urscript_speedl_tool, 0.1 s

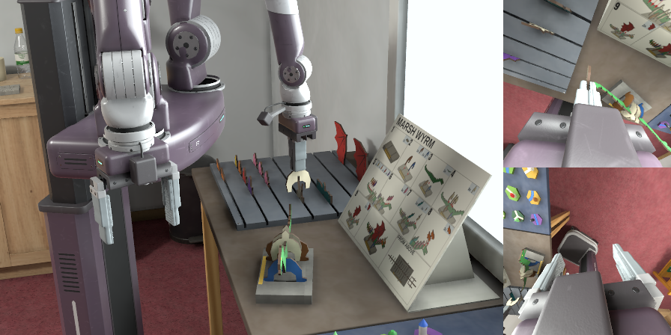R -181 431 932, 0 100 0, -85 0 -53, 94. L 85 566 1520, 1 100 1, 40 1 -92, 4. Base. Camera 719, -1 35 94, 100 4 0

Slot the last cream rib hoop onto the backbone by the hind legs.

speedl(in_tool([0.000, 0.000, 0.000, 0.00, 0.00, 0.00]), a=5) # right
rq_move(0) # right
speedl(in_tool([-0.111, 0.207, 0.000, 0.00, -0.01, 0.68]), a=5) # left
rq_move(255) # left
set_base([0.000, 0.000, 0.00])
